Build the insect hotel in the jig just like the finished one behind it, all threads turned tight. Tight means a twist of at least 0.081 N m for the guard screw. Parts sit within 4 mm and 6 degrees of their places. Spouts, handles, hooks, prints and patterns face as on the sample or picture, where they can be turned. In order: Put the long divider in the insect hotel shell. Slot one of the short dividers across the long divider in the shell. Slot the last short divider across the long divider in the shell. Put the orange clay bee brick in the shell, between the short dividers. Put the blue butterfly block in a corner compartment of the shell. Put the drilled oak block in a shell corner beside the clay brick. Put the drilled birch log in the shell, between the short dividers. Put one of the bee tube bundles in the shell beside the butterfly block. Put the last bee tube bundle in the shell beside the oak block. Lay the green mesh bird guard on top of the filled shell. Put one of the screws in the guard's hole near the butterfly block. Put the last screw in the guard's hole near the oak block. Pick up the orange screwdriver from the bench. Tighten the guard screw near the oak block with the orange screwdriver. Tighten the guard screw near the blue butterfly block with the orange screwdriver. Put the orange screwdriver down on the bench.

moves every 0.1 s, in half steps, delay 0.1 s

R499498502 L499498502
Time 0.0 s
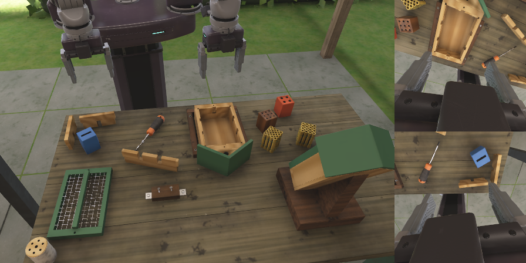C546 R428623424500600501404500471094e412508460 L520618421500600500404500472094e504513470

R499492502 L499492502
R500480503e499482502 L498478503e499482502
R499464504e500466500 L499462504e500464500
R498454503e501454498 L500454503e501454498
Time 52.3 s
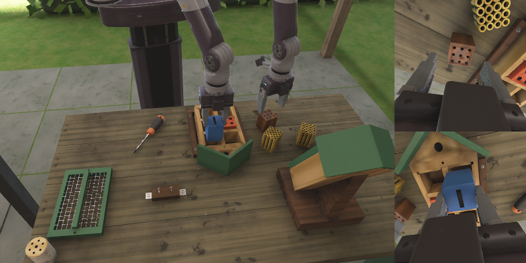C546 R517660414500600499401500488050e482551448 L568668442499600500408499460078e552548469

R494498501 L494498501
hold
R496498499
hold
hold
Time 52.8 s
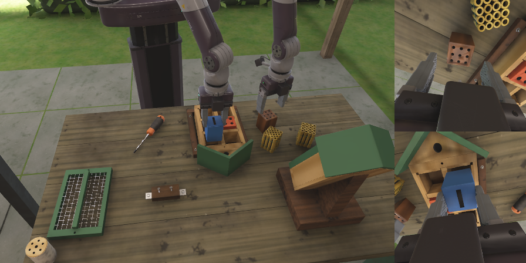C546 R516660414500600499401500488050e481551448 L568668441499600500408499460078e552548468

R496502499
R494508498501500498500
R494516498
R497522500
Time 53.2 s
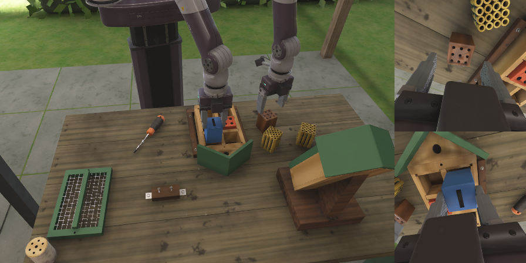C546 R516661413500600500401500488050e481552447 L568668441499600500408499460078e552548468

R498534503
R499542502
R496550502
R497548500
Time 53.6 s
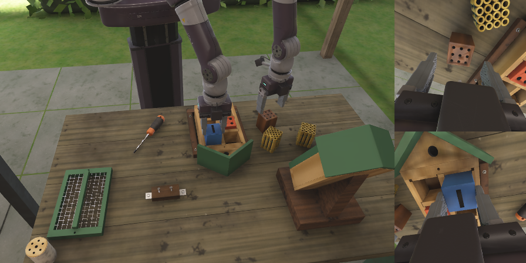C546 R516671413500600500401500488050e482561446 L568668441499600500408499460078e552548468

R497536500
R499522502
hold
R499500502
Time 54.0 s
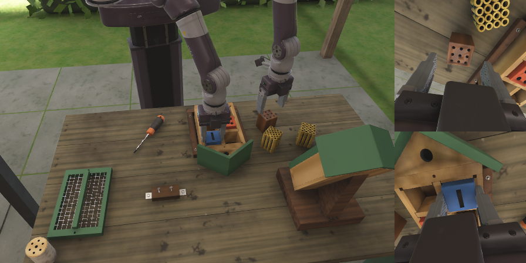C546 R516676413500600500401500488050e482566446 L568668441499600500408499460078e552547468

hold
hold
R499500502500500500510
R499500502500500500505
hold
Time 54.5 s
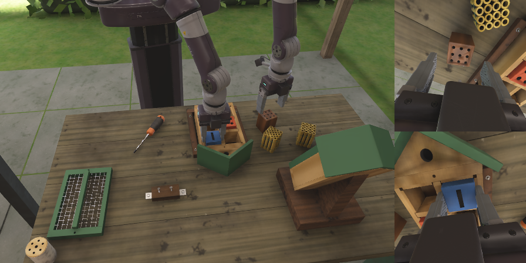C546 R516676413500600500401500488060e482567446 L568668441499600500408499460078e552548468

hold
R496494502 L497504500
R496484502 L497518500
R497464500 L498532503
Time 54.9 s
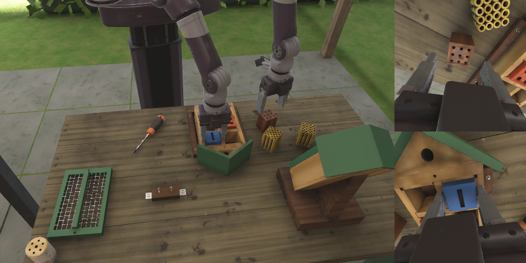C546 R516676414500600500401500487055e482566446 L568669441499600500408499460078e552549468

R497444500 L498540503498498499500
R496444502 L498538503
R496456502 L498530503
R496474502 L497518500
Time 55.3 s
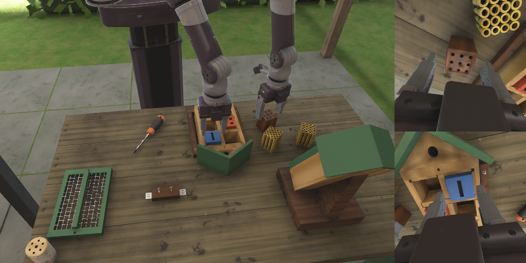C546 R516667413500600499401500487055e482558446 L567677442499600500409499459078e553555467

hold
hold
hold
L499498502501500498467
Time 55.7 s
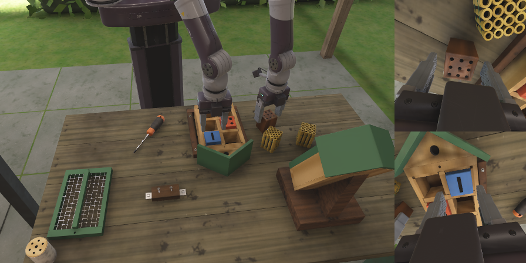C546 R516664413500600500401500488055e481555447 L567679442500600500409500459078e553557467

hold
hold
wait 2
L498498503500500500494
hold
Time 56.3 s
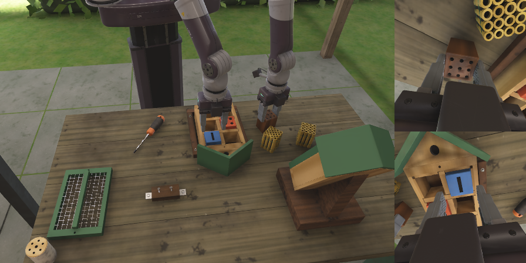C546 R516664413500600500401500488055e481555447 L568679442500600500409500459050e553557466

hold
L497498500
R494496501 L497496500
R484494495 L497486500
R467490488 L497472500
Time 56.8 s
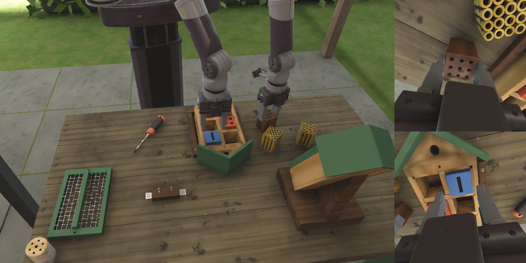C546 R515664413500600500401500487055e481555446 L567679442500600501409500459050e553557467

R442484477 L497450500
R419480468 L496430502
R409482462 L496420502
R410486463 L490420503500502500500
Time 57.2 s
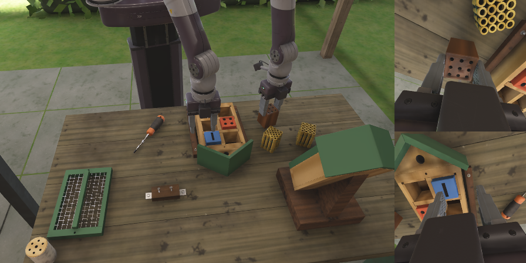C546 R503661408500600500401500488055e472548441 L567668442500600500409500459050e551545469

R427490471 L475430504500506500500
R453494480 L452448507502510501500
R476498492 L427468511502516501500
R491498498 L408486514500520500500
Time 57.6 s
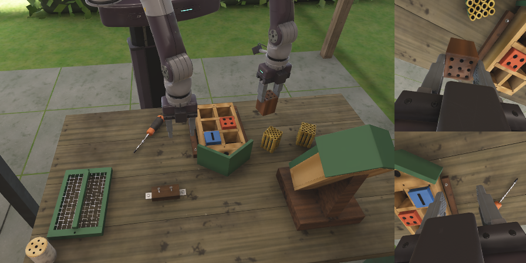C546 R490659402500600500401500488055e466546438 L561655442500600500407500464050e544534471

L399496515500524500500
L397500516500524503500
L399508515500522503500
L408516514500520500500
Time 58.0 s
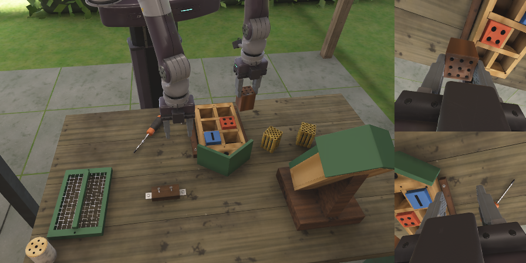C546 R489659402500600500401500488055e466546438 L540655445500600500402500480050e531532469

L433522510500514500500
L461526506499508502500
L483518503
hold
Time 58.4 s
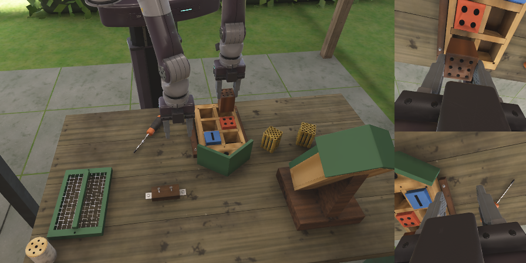C546 R489659402500600500401500488055e466546438 L528660447500600500401500489050e525535467

hold
hold
hold
hold
L502504501
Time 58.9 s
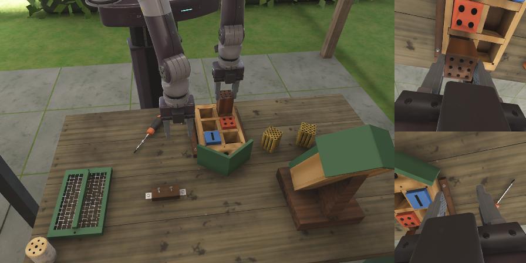C546 R489659402500600500401500488055e466546438 L528660447500600500401500489050e525535467

L502510501
L502516501
L500522503
L499534502
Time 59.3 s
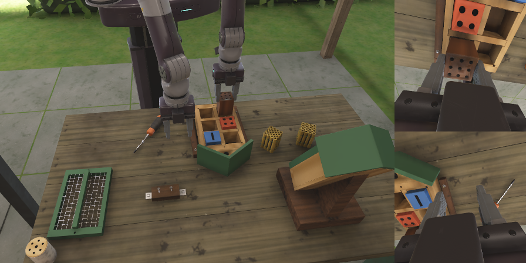C546 R489659402500600500401500488055e466546438 L528663447500600500401500489050e525538465

L499544502
L499548502500500500500
L499546502
L499534502
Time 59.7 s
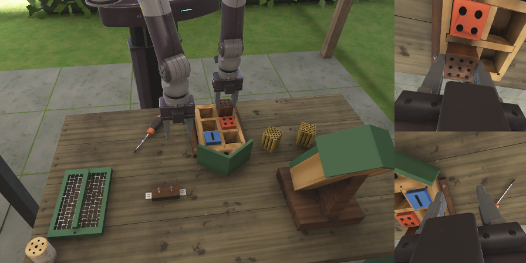C546 R489659402500600500401500488055e466546438 L528673447500600501401500488050e526548462

L499520502
L499508502
hold
hold
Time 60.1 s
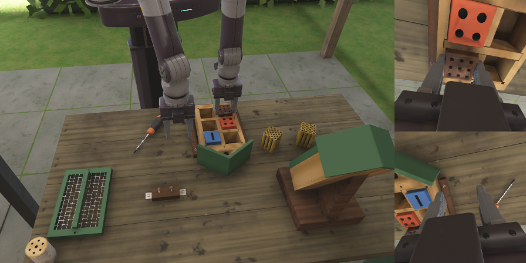C546 R489659402500600500401500488055e466546438 L528677447500600500401500489050e526550461

hold
L500502503500500500510
L500502503500500500506
hold
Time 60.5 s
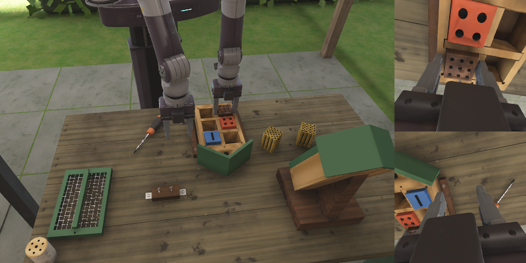C546 R489659402500600500401500488055e466546438 L528677447500600500401500489059e526550461

hold
L499494502
L499484502
L499466502
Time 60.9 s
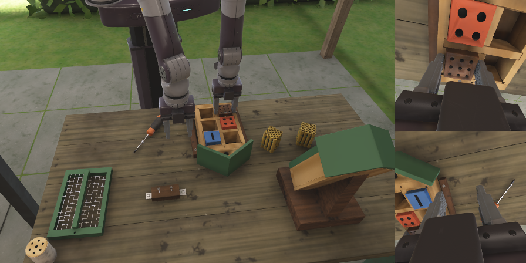C546 R489659402500600500401500488055e466546438 L528676447500600500401500489056e526549462

L499446502
L498442503
L498456503
L499474502
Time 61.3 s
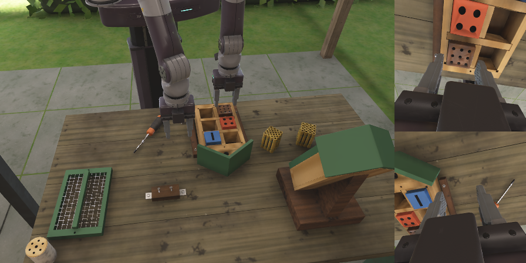C546 R489659402500600500401500488055e466546438 L528666447500600500401500489056e525540465

hold
hold
R499498502
hold
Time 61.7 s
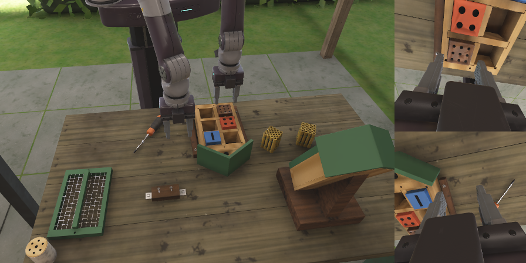C546 R489659402500600500401500488055e466546438 L528664447500600500401500489056e525539465

hold
hold
L500498503
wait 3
B503498503
B511491510
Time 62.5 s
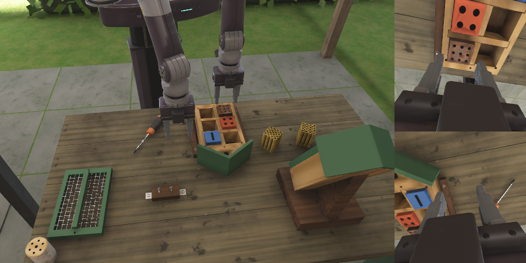C546 R489659402500600500401500487055e466546437 L529664447500600500401500489056e526539465

B523482520
B535474530
B544469537
B548465540
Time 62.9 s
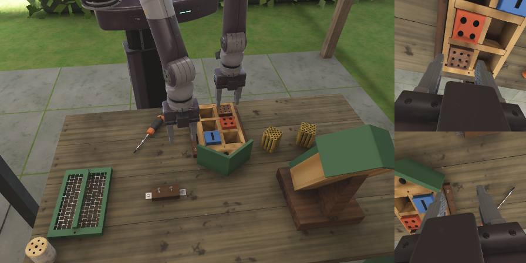C546 R494659392500600499402500481055e469547422 L530664439500600500402500482056e526539454

B548465541
B544468538
B536474531
B525481522
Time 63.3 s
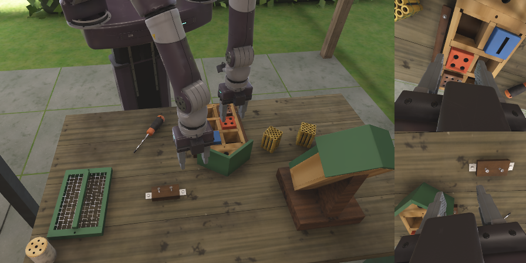C546 R502660371500600500405500470055e474546401 L533665423500600501404500471056e527539439

B512491511
hold
hold
hold
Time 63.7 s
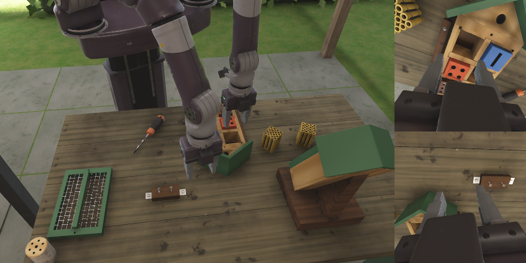C546 R505659367500600500406500467055e475546398 L534664420500600500405500468056e528538437

hold
hold
hold
hold
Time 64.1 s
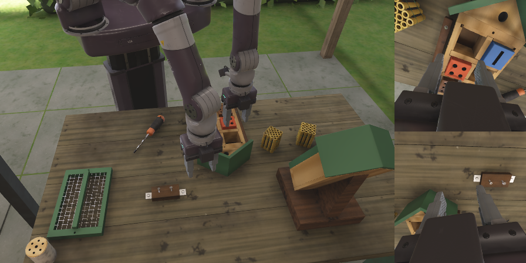C546 R505660367500600500406500467055e475546398 L534664420500600500405500468056e528539437

hold
hold
hold
R486500495 L512498501500504500500
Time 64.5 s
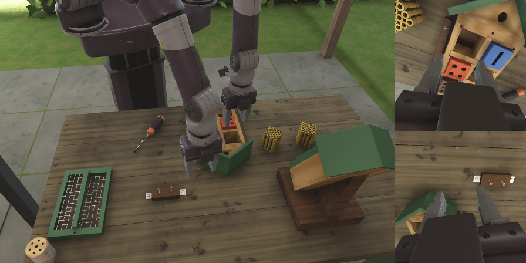C546 R505659368500600500406500467055e475546398 L534664420500600500405500468056e528539437

R471500489500502500506 L528496503500508500508
R447498478500506500500 L551494505500516500500
R424498469500508500505 L574492507500522500507
R405498460500508500500 L593492509500528500500
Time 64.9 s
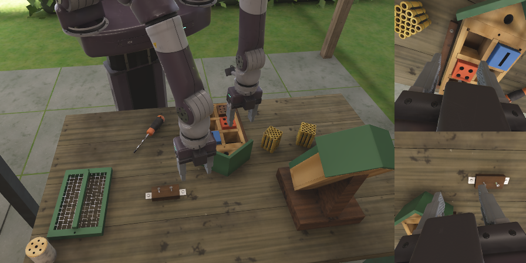C546 R497659364500600500405500470066e469544394 L542664420500600500403500476070e535539440

R398500457500510500505 L604492507498530499505
R393502456499510502500 L607496510498532499500
R394500454499510502503 L608498508500532497500
R392500455499510502500 L609504511501532498500
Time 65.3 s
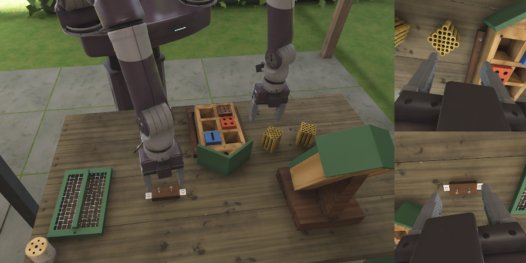C546 R477660355501600500403501476074e456543386 L564663422499600500400499498075e548542445

R392504455499510502503 L610506509501532498503
R394506454499510502500 L607510510500532497500
R394506454500510500500 L607512510500532497500
R394508454500510500500 L591514508500526497500
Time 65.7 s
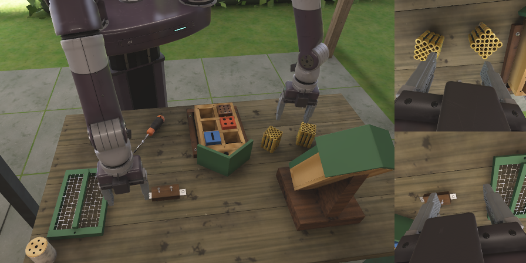C546 R455661345501600500401501483077e441544380 L587665424499600500402499521078e560550450

R394510454500510503500 L570516507498520499500
R393512456500510503500 L539510504498512499500
R393512453499510502500
R393514453499510502500 L502498501
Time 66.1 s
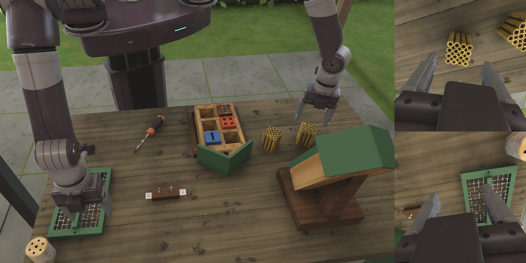C546 R433663335501600500400501491077e427550375 L599668424499600500406499533078e564557452

R394514454499510502500
R401512459499508502500
R413510463499508502500
R436508472499506502500
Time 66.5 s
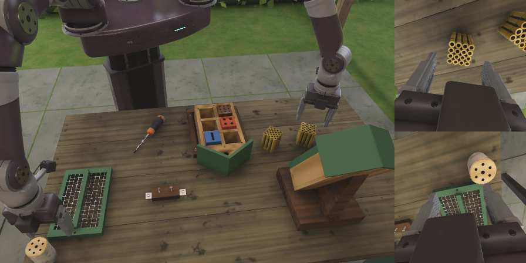C546 R412666326501600501400501497077e414559373 L599668424500600500406500533078e564557452

R460504483
R482500491
hold
hold
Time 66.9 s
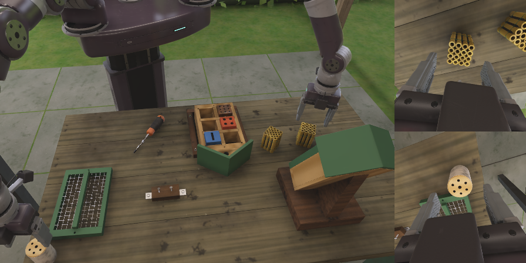C546 R405668322501600500400501499077e411562373 L599668424500600500406500533078e564557452

hold
hold
hold
R502498504
hold
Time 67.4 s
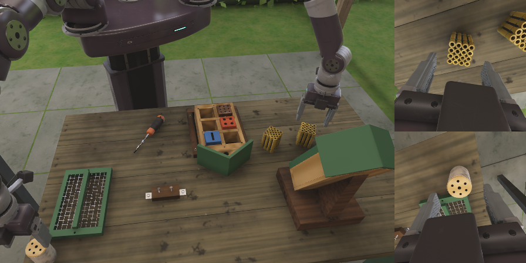C546 R405668323500600500400500499077e411562373 L599668424500600500406500533078e564557452

hold
hold
R500512503500502500500
R501526506499504502500
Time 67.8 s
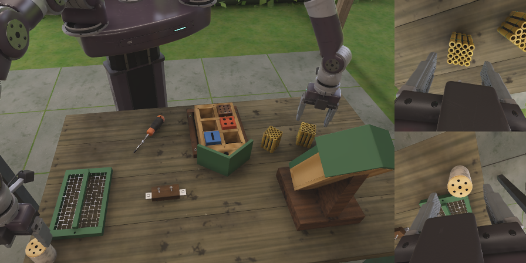C546 R405668323500600500400500500077e411563373 L599668424500600500406500533078e564557452

R501538506
R500538503
R502532504
R500522503
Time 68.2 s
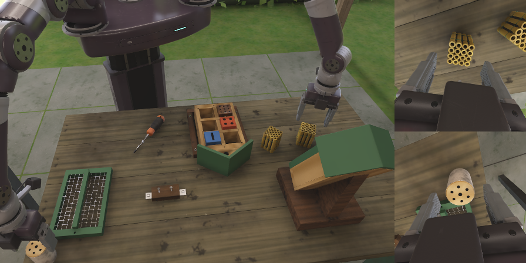C546 R405676323500600500400500501077e412570373 L599668424500600500406500533078e564557452

R500510503
R499502502
hold
R500498503500500500468
hold
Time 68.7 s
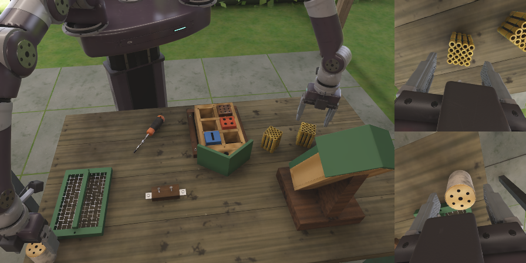C546 R405678323500600500400500501077e412572373 L599668424500600500406500533078e564557452

hold
hold
hold
hold
R499484502
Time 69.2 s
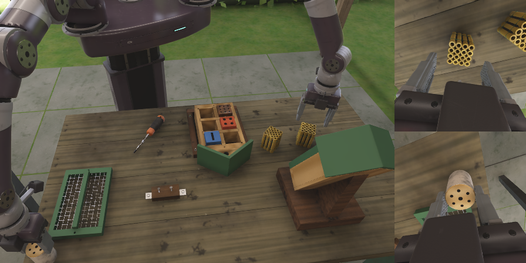C546 R405678323500600500400500501049e412572373 L599668424500600500406500533078e564557452

R499468502
R499444502
R501426506
R502414507
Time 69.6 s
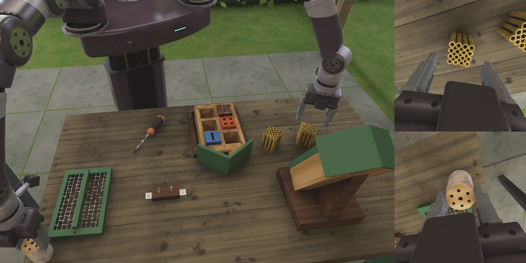C546 R405668323499600499400500501049e412562373 L599668424500600500406500533078e564557452

R509416512501496498500
R527436527501488498500
R549458548502480501500
R566476566502472501500
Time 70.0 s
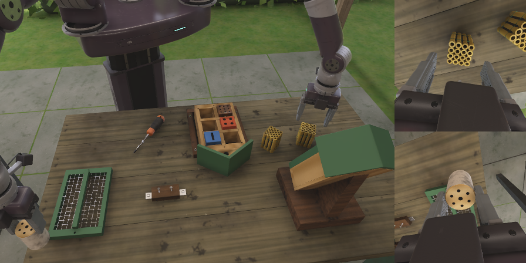C546 R410655328500600499400500493049e415546376 L599668424500600500406500533078e564557452

R576488576501466498500
R581494582501462498500
R581494582502462501500
R581496582502464501500
